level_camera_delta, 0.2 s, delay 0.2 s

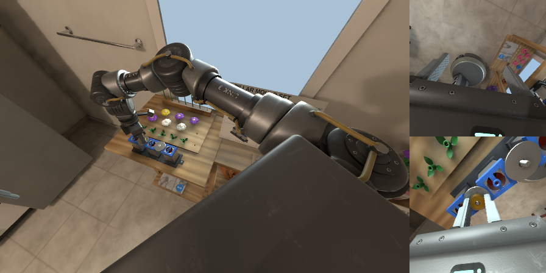R -300 533 378, -1 100 0, 63 0 -78, 27. L -605 447 41, 0 100 0, 24 0 97, 110. Base. Head -34 54. Camera 648, 0 81 59, 100 0 0

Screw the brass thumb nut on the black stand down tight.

R501499502499574500487 L500500500500500500500 B500500500
